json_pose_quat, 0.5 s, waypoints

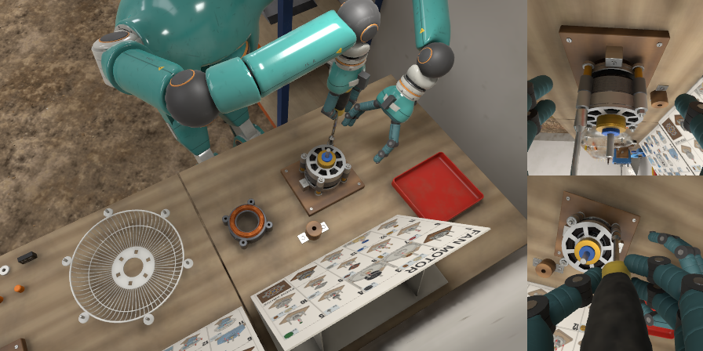R 481 53 245, 0 1 -100, -13 99 1, 15, tips 0 -17 145, 12 15 146, -12 16 146. L 533 111 125, -12 -56 -82, 97 -23 1, 105, tips 0 61 146, 12 -60 147, -12 -61 147. Base. Camera 777 -405 930, -37 29 -88, 66 75 -3
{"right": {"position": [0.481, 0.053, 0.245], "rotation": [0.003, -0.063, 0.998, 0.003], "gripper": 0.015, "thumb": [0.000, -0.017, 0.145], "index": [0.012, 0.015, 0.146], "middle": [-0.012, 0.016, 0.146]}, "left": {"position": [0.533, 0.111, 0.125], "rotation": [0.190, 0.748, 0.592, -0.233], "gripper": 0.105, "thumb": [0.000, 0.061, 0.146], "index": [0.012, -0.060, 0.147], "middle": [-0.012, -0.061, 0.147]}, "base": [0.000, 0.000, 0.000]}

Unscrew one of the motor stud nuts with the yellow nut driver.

{"right": {"position": [0.481, 0.055, 0.245], "rotation": [0.002, -0.608, 0.794, -0.001], "gripper": 0.000, "thumb": [0.000, 0.005, 0.135], "index": [0.012, -0.006, 0.136], "middle": [-0.012, -0.003, 0.137]}, "left": {"thumb": [0.000, 0.062, 0.146], "index": [0.012, -0.061, 0.147]}}
